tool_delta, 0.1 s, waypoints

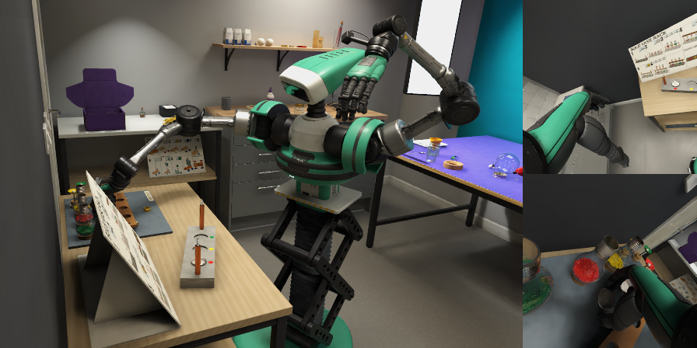R -507 631 1324, 0 100 1, -85 -1 52, 52, tips 15 13 124, 24 81 125, 6 81 125, -10 40 66, -21 39 59. L 231 171 1004, 0 100 0, 64 0 77, 96, tips 15 12 123, 21 -106 124, 4 -106 125, -13 -107 122, -28 -104 102. Base. Camera 656, 2 32 95, 100 -5 0

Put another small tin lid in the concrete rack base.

R500500499500500500487t500509500i500492500m500492500r500500500l500500500 L500500501500500500500 B500501500
